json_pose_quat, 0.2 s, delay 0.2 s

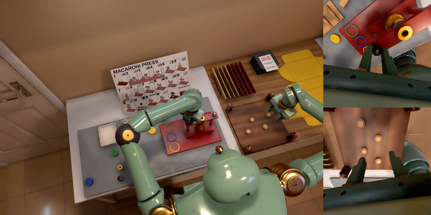R 385 -408 182, 0 0 -100, -97 -23 0, 50. L 462 9 221, 0 0 -100, -72 -69 0, 21. Base. Camera 75 193 1240, 43 -6 -90, -26 -96 -5
{"right": {"position": [0.385, -0.408, 0.182], "rotation": [0.001, -0.783, 0.622, 0.001], "gripper": 0.050}, "left": {"position": [0.462, 0.009, 0.221], "rotation": [0.001, -0.919, 0.394, 0.002], "gripper": 0.021}, "base": [0.000, 0.000, 0.000]}

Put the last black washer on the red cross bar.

{"right": {"position": [0.385, -0.407, 0.182]}, "left": {"position": [0.462, 0.009, 0.211], "gripper": 0.015}}
